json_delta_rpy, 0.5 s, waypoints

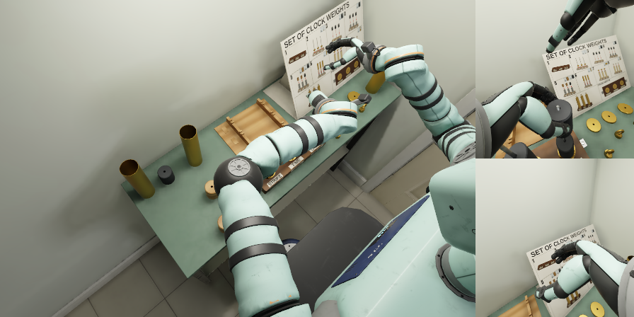R 469 -351 321, 63 44 -65, 57 -82 0, 58, tips 12 4 104, 20 75 106, 5 75 105. L 403 -298 221, -2 -57 -82, -100 3 0, 38, tips 11 -13 104, 20 -64 105, 4 -64 106. Base. Camera 186 235 866, 34 -31 -89, -65 -76 2

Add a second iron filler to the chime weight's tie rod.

{"right": {"position": {"x": -0.2, "y": 0.1, "z": -0.2}, "thumb": {"thumb_x": 0.1, "thumb_y": -0.7, "thumb_z": 0.2}, "index": {"index_x": -0.1, "index_y": -0.2, "index_z": -0.8}, "middle": {"middle_x": -0.1, "middle_y": -0.2, "middle_z": -0.4}}, "left": {"position": {"x": -0.1, "y": 0.9, "z": -68.8}, "rotation": {"roll": 0.0, "pitch": 0.1, "yaw": 0.0}, "grip": 0.28, "thumb": {"thumb_x": 4.5, "thumb_y": -33.1, "thumb_z": -10.0}, "index": {"index_x": -1.5, "index_y": 16.3, "index_z": -4.0}, "middle": {"middle_x": 0.1, "middle_y": 15.6, "middle_z": -4.8}}, "base": {"forward": 0.0, "left": 0.1, "turn_left": 0.0}}
